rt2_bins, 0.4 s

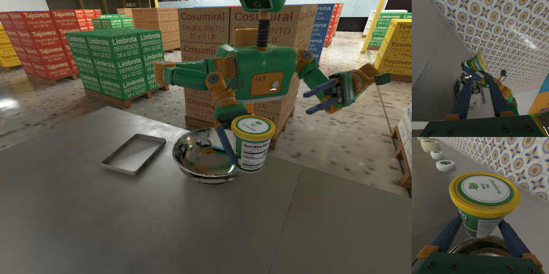R 485 -231 1041, 85 12 -51, 15 -99 2, 77. L 433 -45 1131, 23 -96 -16, -29 -22 93, 34. Camera 844 -422 1347, -82 19 -54, 24 97 -2

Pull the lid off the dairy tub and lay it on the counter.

0 138 177 126 129 128 156 42 149 111 126 112 167 131 163
